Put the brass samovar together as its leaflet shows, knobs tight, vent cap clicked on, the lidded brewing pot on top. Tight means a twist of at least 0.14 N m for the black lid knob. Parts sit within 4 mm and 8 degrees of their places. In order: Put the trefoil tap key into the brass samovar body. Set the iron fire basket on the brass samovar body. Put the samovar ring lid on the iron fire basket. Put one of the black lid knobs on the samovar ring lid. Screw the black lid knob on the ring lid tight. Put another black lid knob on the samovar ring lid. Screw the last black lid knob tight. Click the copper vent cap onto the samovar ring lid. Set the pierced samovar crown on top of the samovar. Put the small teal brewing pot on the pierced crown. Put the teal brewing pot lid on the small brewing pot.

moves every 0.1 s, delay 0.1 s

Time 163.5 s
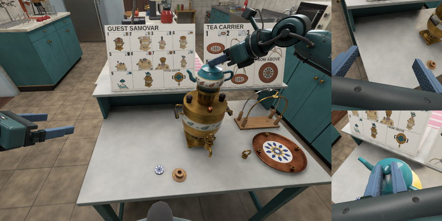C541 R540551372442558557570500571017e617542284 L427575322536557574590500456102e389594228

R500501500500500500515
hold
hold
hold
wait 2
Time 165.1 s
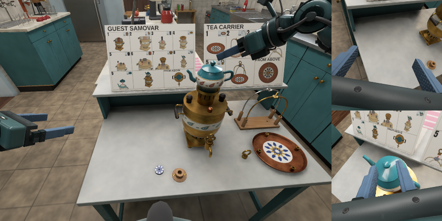C541 R547542367441557557570501571039e620540281 L427576322536557574590500456102e389594228

R541504479499500502537
R540500478499500500500
R538496477500500498500
R535493477502500497500
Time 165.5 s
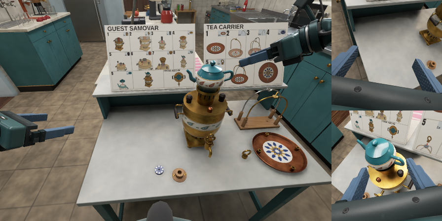C541 R564543358441557557570503571075e629541267 L427575322536557574590500456102e389594228

R522495485
R508498495500499499500
hold
R499500501
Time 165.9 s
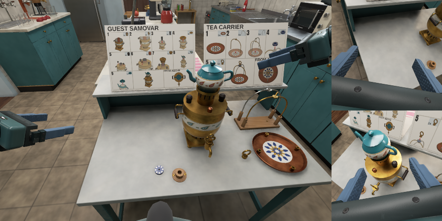C541 R572541353442558557570500571080e633540258 L427576322536557574590500456102e389594228

hold
hold
hold
hold
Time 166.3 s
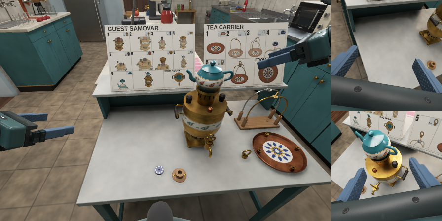C541 R572541353442558557570500572080e632540259 L427576322536557574590500456102e389594228

hold
hold
hold
hold
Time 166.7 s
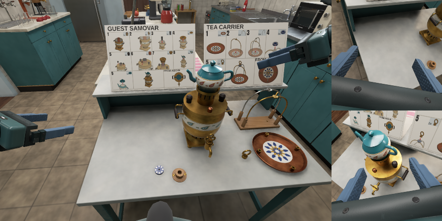C541 R572541353442558557570500571080e632540259 L427575322536557574590500456102e389594228

hold
hold
hold
hold
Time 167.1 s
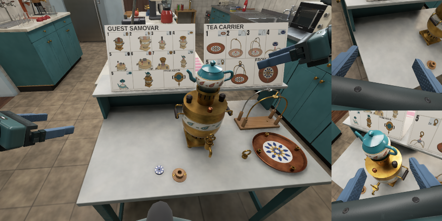C541 R572541353442558557570500571080e632540259 L427575322536557574590500456102e389594228

done
